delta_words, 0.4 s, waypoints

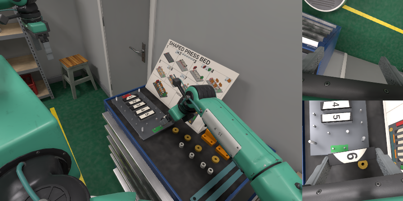R 106 497 490, -28 87 41, 75 -6 65, 86. L -427 318 665, 0 100 0, -73 0 69, 110. Base. Camera 593, 3 64 76, 100 -5 0

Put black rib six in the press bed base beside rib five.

R left 69 down 32 away 34 cw 6 close 11 L left 1 away 1 tipaway 0 B500500500
